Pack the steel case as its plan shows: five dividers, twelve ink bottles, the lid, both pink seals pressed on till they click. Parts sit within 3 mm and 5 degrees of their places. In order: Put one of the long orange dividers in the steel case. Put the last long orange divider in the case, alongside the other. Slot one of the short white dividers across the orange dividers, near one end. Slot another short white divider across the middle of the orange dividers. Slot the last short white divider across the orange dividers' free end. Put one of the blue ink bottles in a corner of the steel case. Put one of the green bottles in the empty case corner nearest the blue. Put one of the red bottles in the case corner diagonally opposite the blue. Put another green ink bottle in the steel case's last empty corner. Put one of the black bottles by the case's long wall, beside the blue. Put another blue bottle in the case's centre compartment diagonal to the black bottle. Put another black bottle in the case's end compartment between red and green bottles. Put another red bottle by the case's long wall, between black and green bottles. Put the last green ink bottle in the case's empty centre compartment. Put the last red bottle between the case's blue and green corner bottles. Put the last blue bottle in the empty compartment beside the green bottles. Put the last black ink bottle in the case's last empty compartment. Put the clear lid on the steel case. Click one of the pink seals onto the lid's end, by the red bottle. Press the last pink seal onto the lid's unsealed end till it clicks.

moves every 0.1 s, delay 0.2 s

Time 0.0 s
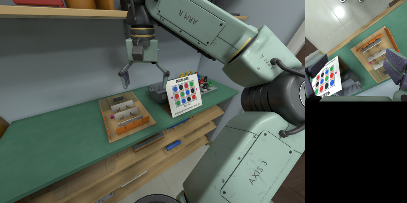C536 R494546333500600500401500511120e561528290

hold
R500497500
R500490500e500491500
R500482500e500482500
R500476500e500476500
R500475500e499477500
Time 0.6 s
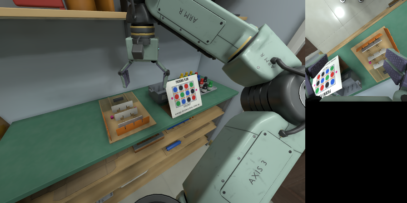C536 R494545333500600500401500511120e560528290

R500476500e499478500
R500481500e501480500
R500489500e503485500
R500497500
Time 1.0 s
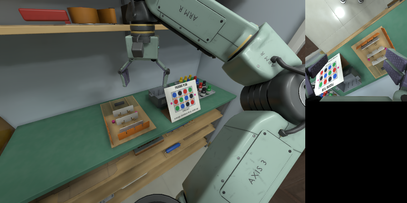C536 R495544333500600500401500511120e560529290

hold
hold
hold
hold
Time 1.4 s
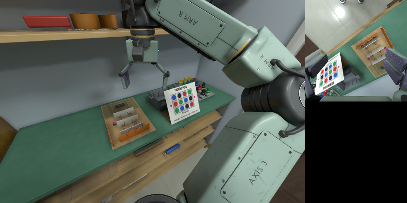C536 R495546333500600500401500511120e561528290

B500499502
B502495506
B504490511
B506484517
B507480523
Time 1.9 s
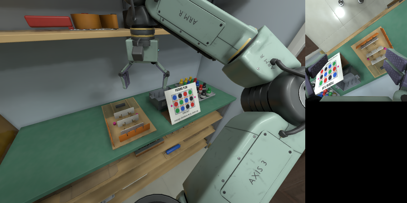C536 R495546333500600500401500511120e561528289

B509475529
B511471533
B512467537
B514465540
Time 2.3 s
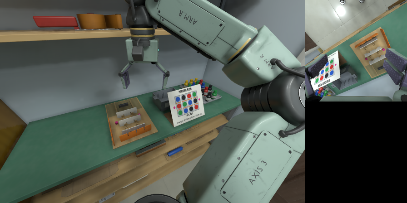C536 R494546333500600500401500511120e561528289

B515462544
B516460546
B516458548
B517456550
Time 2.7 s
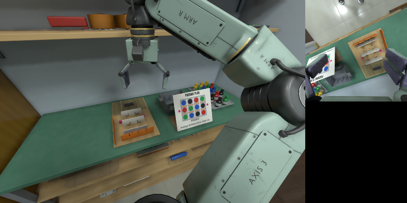C536 R494546333500600500401500511120e560528288

B517456550
B517457550
B517458549
B517458548
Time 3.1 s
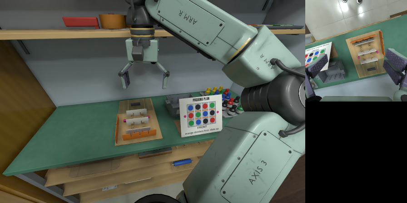C536 R494546333500600500401500511120e560528288

B516460546
B514463543
B513467539
B511471533
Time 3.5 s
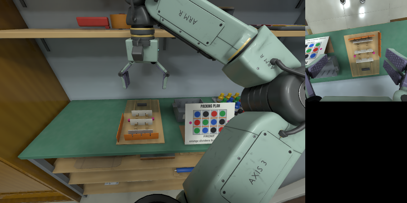C536 R494546333500600500401500511120e560528288

B509475529
B508478525
B506483519
B504488514
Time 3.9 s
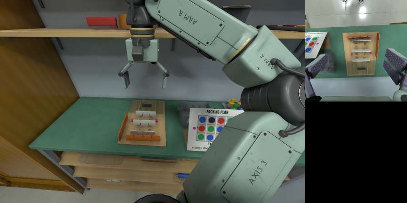C536 R494546333500600500401500511120e560528289

B502493508
hold
hold
hold
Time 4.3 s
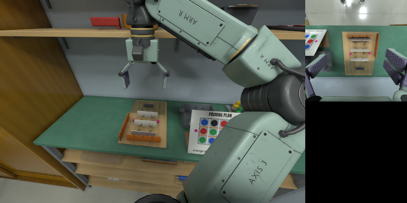C536 R494546333500600500401500511120e561528290

hold
hold
R500513500500500500460
R499528500500500500460
R498542501500500500460
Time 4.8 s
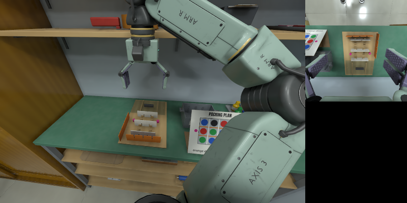C536 R494546333500600500401500511120e561528290

R496549502500500500460e513519503
R494554503500500500460e512520504
R492552504500500500460e508519507
R488551506500500501460e504519511
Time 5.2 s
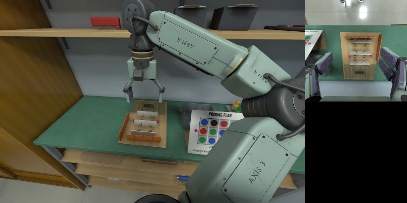C536 R493562333500600500401500511099e565535291

R484550507500500501460e500518515
R479549510500500500460e494515520
R475544512500499500460e487511523
R468539515500499500467e480510528
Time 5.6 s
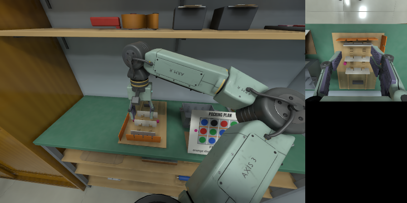C536 R489584336500600500401500511062e567543296

R462533518
R457525521501500501500
R456517521e464519537
R462508518e468519531
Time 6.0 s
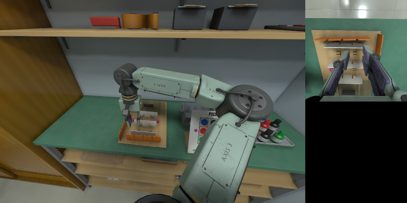C536 R476601342501600499401501510026e558547308

R472503514
R485500508
hold
hold
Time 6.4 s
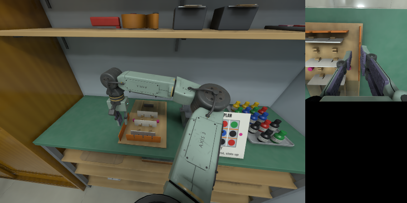C536 R459606350500600499401500510020e544553321

hold
R500510500
R500520500
R500522500
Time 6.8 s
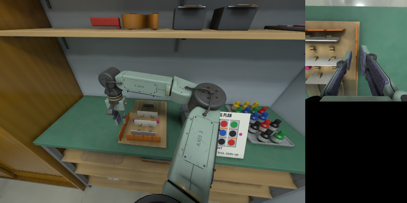C536 R459606350500600500401500510020e544553321

R500517500
R500513500
R500512500
R500507500
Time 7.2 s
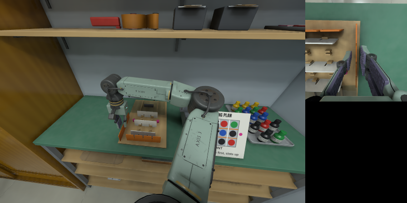C536 R459614350500600500401500510020e545556321

R500502500
hold
R500500500500500500480
hold
hold
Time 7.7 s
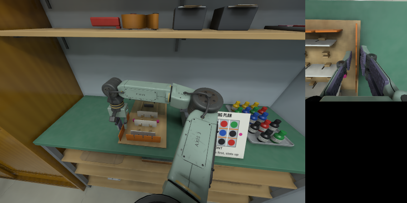C536 R459617350500600500401500510020e545558322

hold
hold
hold
hold
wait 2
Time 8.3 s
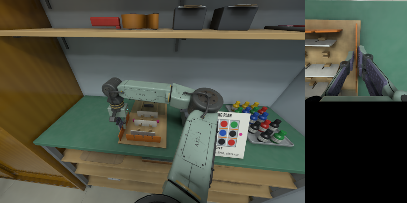C536 R459617350500600500401500510003e545558322

hold
hold
hold
hold
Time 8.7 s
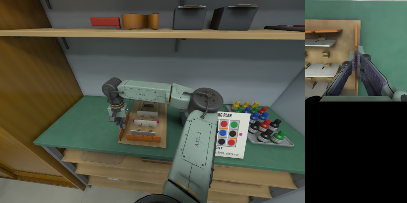C536 R459617350500600500401500510002e545558322

hold
R500487500
R502472501500501500500
R509460502500504500500
R517459503500507500500
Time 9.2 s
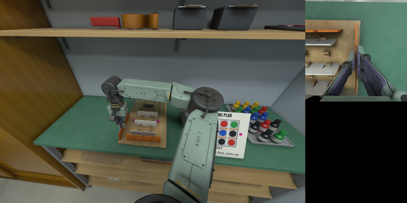C536 R459611350500600500401500511002e545555321

R529461505500512500500
R539466506500516499500
R544475507499518499500
R544483507499519500500
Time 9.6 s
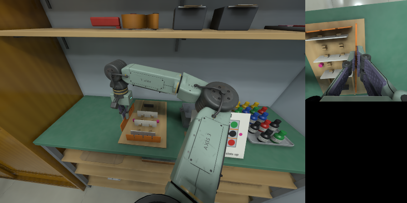C536 R468597352499600500403499524002e549550316

R546488508500520500500
R545491508500519499500
R546493508500519499500
R546495508500519500500
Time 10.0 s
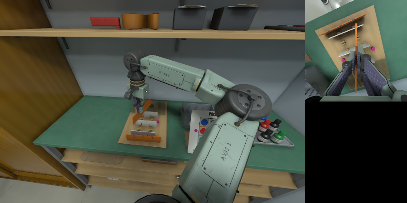C536 R489589355500600500415500552002e562546304

R545497507500519500500
R546498507500519499500e516496477
R546499508500519499500e514496478
R545500508500519500500
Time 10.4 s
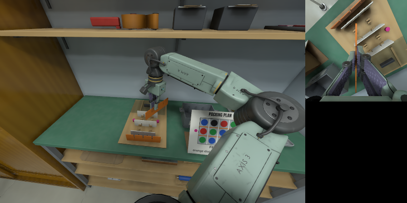C536 R509588358500600500433500574002e570545294

R545501507500519500500
R546501508500519499500
R546500508500519499500
R546500508500519499500
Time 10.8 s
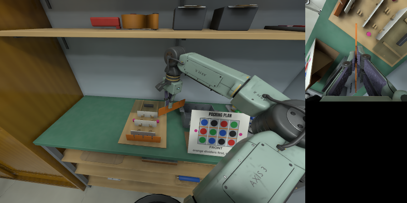C536 R526588361499600500452500588002e574546288

R546501507500519500500
R545501507500519500500
R544502507500519499500
R543502507500518499500
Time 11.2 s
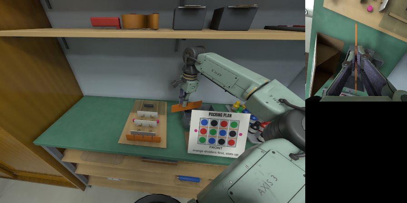C536 R547588364499600500482500598002e578547282

R538502506501516499500
R531503505501513499500
R523504504500509500500
R514504503500506500500
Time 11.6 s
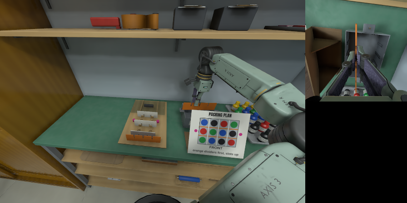C536 R564589367500600500506500600002e579547280

R506503501
hold
R500500500
hold
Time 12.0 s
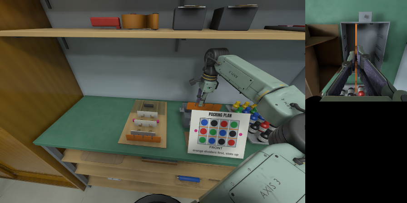C536 R568591368500600500511500599002e579548280

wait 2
R498511501
R497522503
R498526502
R499524501
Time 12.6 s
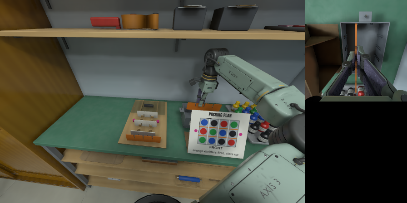C536 R567594368500600500511500599002e580550280

R500523500
R500525500
R500526500
R501524500
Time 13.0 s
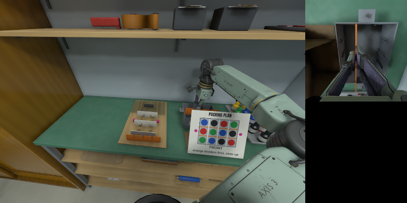C536 R567603369500600500511500599002e581554280

R500523499
R500520500
R500515500
R500510500
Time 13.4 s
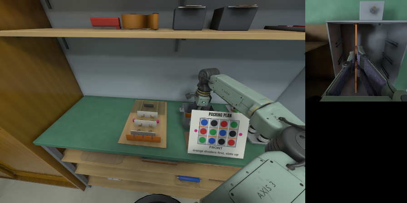C536 R567613368500600500511500599002e583558280

R500506500
hold
hold
R500500500500500500510
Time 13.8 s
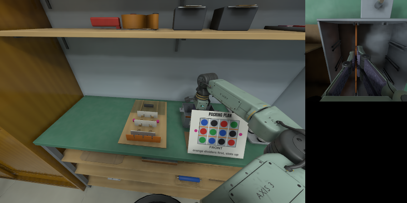C536 R567618368500600500511500599002e584561280

hold
hold
hold
R500500500
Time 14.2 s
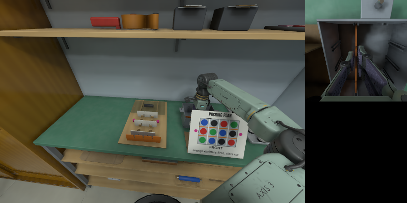C536 R567618368500600500511500599012e584561280

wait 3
R500487500
R500475500500501500484
R499471500500504500500
R497476501500508500500
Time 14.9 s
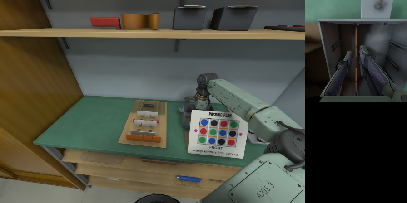C536 R567614368500600500511500599016e583558279

R496482503500514500500
R495487503500517500500
R495491503500519500500
R496494503500519500500e495490503
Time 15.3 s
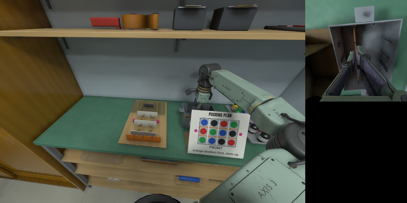C536 R566606369500600500523500597000e582554280

R495496503500520500500
R495497503500520500500
R495499503500519500500
R495499503500519500500
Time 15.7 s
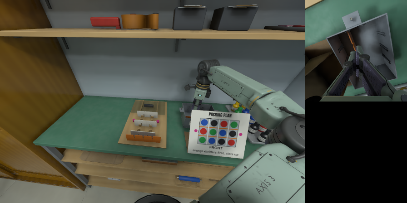C536 R564603370500600500552500585000e579550282

R495500503500519500500
R495500503500519500500
R495500503500519500500
R495500504500519500500e500507505
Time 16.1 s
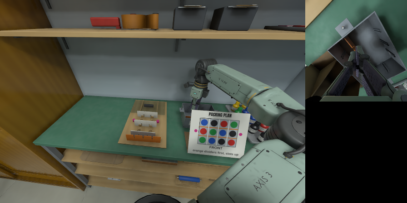C536 R562602371500600500571500570000e578549283

R495500504500519500500e501510505
R495501503500519501500
R495500502500519500500
R495499503500519500500
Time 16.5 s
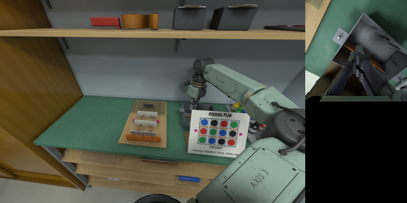C536 R560602373500600500588500547000e578550285

R495500503500519500500
R495500503500520500500
R495500503500520500500e498499504
R495500503500518500500e501508505
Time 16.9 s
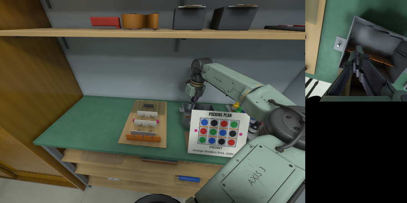C536 R557602374500600500599500517000e576548286

R496500503500515500500e501508504
R497501502500511500500
R498500501500506500500
R499500500
